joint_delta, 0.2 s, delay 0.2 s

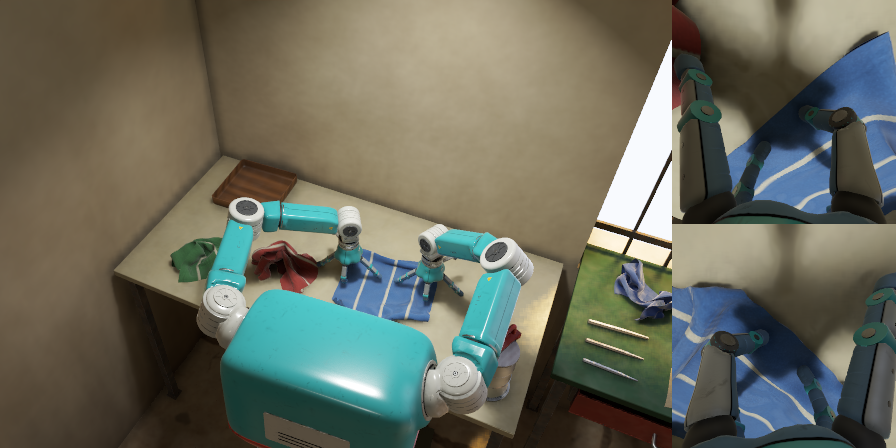R joints 105 32 -114 79 -65 57 52, 524 -118 12, 1 -1 -100, -100 -8 0, 46, tips 0 -30 123, 96 0 108, 0 30 123, -94 0 111. L joints 85 39 -83 86 -91 77 68, 505 124 13, 0 0 -100, 100 7 0, 46, tips 0 30 123, 92 0 112, 0 -30 123, -96 0 108. Torso joints 334. Base. Camera -667 -269 1460, 66 24 -71, 35 -94 0

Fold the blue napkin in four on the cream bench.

R496497500495500500498492t500505500i500500500m500495501r498500498 L497497498495500499497491t500495500i504500496m500505501r500500500 B500500500
